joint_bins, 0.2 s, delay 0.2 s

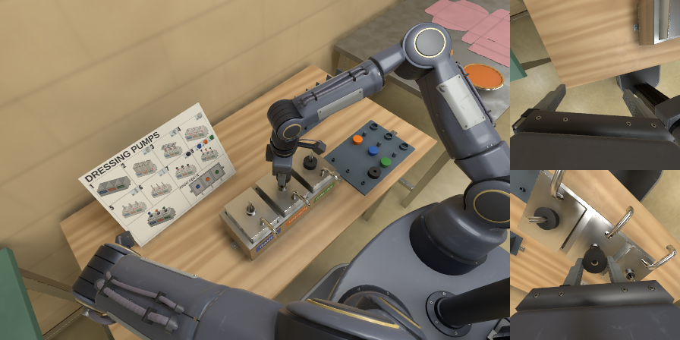R joints -1 61 48 88 -61 74 -153, 465 27 215, 0 0 -100, -66 75 0, 43. L joints 9 9 -25 101 -14 60 -47, 359 447 303, 0 0 -100, -35 -94 0, 110. Torso joints 587. Base. Camera 157 346 906, 45 -32 -83, -64 -76 -5

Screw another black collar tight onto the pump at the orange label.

128 130 127 128 127 126 129 69 128 128 128 128 128 128 128 254 128 128 128 128
